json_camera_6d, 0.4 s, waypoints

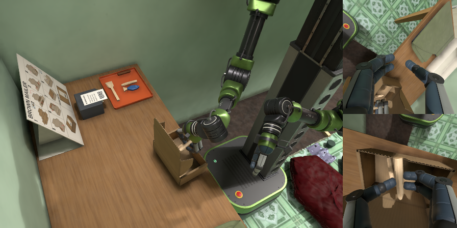R 65 135 1117, -16 57 81, 72 62 -30, 11, tips 0 -15 128, 12 14 130, -12 13 130. L 308 200 959, -21 88 43, -32 35 -88, 23, tips 0 21 146, 12 -20 147, -12 -20 147. Base. Camera 1019, 5 -65 -76
{"right": {"position": [0.065, 0.135, 1.117], "rotation": [0.674, -0.538, 0.506, 0.722, 0.625, -0.297], "gripper": 0.011, "thumb": [0.000, -0.015, 0.128], "index": [0.012, 0.014, 0.130], "middle": [-0.012, 0.013, 0.130]}, "left": {"position": [0.308, 0.200, 0.959], "rotation": [0.924, 0.318, -0.212, -0.322, 0.351, -0.879], "gripper": 0.023, "thumb": [0.000, 0.021, 0.146], "index": [0.012, -0.020, 0.147], "middle": [-0.012, -0.020, 0.147]}, "base": [0.000, 0.000, 0.000]}

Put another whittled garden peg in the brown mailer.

{"right": {"position": [0.045, 0.163, 1.137], "rotation": [0.674, -0.538, 0.506, 0.722, 0.625, -0.297], "gripper": 0.000, "thumb": [0.000, -0.010, 0.126], "index": [0.012, 0.010, 0.128], "middle": [-0.012, 0.009, 0.128]}, "left": {"position": [0.308, 0.200, 0.959], "rotation": [0.924, 0.317, -0.213, -0.323, 0.350, -0.880], "gripper": 0.023, "thumb": [0.000, 0.020, 0.146], "index": [0.012, -0.020, 0.147], "middle": [-0.012, -0.020, 0.147]}, "base": [0.000, 0.000, 0.000]}
